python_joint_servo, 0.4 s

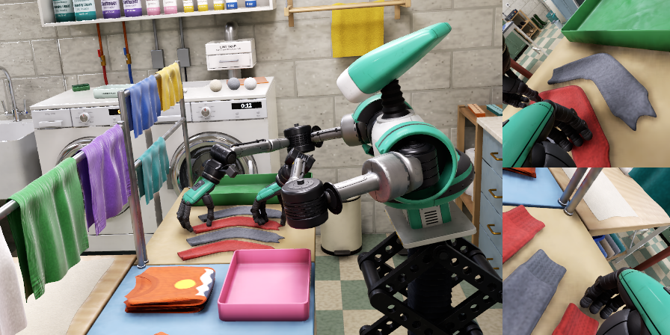R joints 84 32 -73 84 61 -62 24, 635 -61 19, 0 0 -100, 88 47 0, 44, tips 15 17 124, 21 76 125, 4 77 125, -12 77 122, -27 79 109. L joints 93 28 -90 124 48 -77 70, 412 -59 22, 0 0 -100, -87 49 1, 44, tips 15 -17 124, 21 -76 125, 4 -77 125, -12 -78 122, -27 -79 110. Torso joints 200. Base. Camera 369 1550 675, 6 -96 -29, -100 -4 -8
right.servo_j([1.457, 0.560, -1.271, 1.473, 1.060, -1.086, 0.423])
right.gripper.move(0.044)
right.move_thumb(0.015, 0.017, 0.124)
right.move_index(0.021, 0.076, 0.125)
right.move_middle(0.004, 0.077, 0.125)
right.move_ring(-0.012, 0.077, 0.122)
right.move_little(-0.027, 0.079, 0.109)
left.servo_j([1.619, 0.495, -1.572, 2.160, 0.841, -1.337, 1.225])
left.gripper.move(0.044)
left.move_thumb(0.015, -0.017, 0.124)
left.move_index(0.021, -0.076, 0.125)
left.move_middle(0.004, -0.077, 0.125)
left.move_ring(-0.012, -0.078, 0.122)
left.move_little(-0.027, -0.079, 0.110)
torso.move(0.200)
base.move(0.000, 0.000, 0.000)

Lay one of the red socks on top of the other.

right.servo_j([1.449, 0.558, -1.274, 1.470, 1.054, -1.078, 0.425])
right.gripper.move(0.045)
right.move_thumb(0.015, 0.016, 0.124)
right.move_index(0.021, 0.076, 0.126)
left.servo_j([1.611, 0.495, -1.579, 2.156, 0.829, -1.332, 1.227])
left.move_thumb(0.015, -0.016, 0.124)
left.move_index(0.021, -0.076, 0.126)
left.move_ring(-0.012, -0.077, 0.122)
